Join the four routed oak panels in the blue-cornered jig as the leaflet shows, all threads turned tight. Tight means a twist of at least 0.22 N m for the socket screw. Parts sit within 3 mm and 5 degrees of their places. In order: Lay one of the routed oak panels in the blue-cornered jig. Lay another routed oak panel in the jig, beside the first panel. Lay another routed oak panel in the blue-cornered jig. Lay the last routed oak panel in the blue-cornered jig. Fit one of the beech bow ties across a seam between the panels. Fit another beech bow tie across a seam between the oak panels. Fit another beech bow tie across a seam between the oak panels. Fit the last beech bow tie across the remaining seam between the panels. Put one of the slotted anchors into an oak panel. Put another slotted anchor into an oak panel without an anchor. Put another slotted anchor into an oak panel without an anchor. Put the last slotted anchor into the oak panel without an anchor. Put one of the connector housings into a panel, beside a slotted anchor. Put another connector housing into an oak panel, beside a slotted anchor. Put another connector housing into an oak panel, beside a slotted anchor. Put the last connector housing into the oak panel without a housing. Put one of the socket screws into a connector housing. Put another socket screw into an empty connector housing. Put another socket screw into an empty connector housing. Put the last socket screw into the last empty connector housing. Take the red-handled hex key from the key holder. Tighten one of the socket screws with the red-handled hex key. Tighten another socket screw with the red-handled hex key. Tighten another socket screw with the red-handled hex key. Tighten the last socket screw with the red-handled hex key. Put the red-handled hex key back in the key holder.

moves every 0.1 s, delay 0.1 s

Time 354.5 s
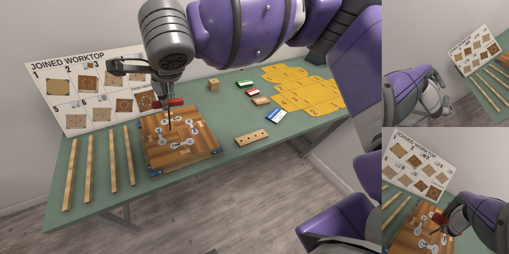C549 R479567331497600500483499599014t513531624i521559625m504560625r487560622e559516320 L376526270500600500537500407012t518472606i518434608m506457574r490460565e380524189 E478549

R482493501501520501500e462491499
R490503501500512500500t497517494i499493498r501493497
R497510500500505500500
R500509500t498517494
Rt498517495m500499500
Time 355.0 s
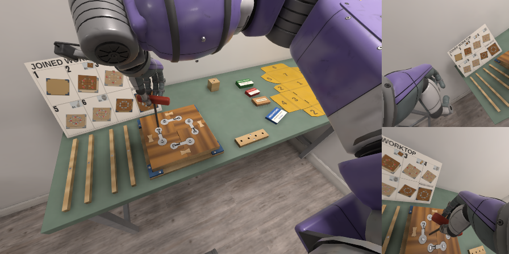C549 R471565332497600502515499599014t513531624i521559625m504560625r487559621e543513320 L376526270500600500537500407012t518472606i518434608m506457574r490460565e380524189 E478549

R500500500500500500500
hold
hold
R499504501500502500500
R499508501500505499500
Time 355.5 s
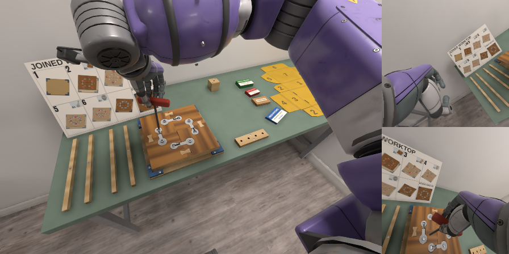C549 R471566332497600502515499599014t513531624i521559625m504560626r488559621e543514320 L376526270500600500537500407012t518472606i518434608m506457574r490460565e380524189 E478549

R498515502500508498500e487500499
R498520502500511498500t499517495e483498498
R498522503500513498500e481501498
R498522503499512498500e481503498
R498516502499509498500e486501498
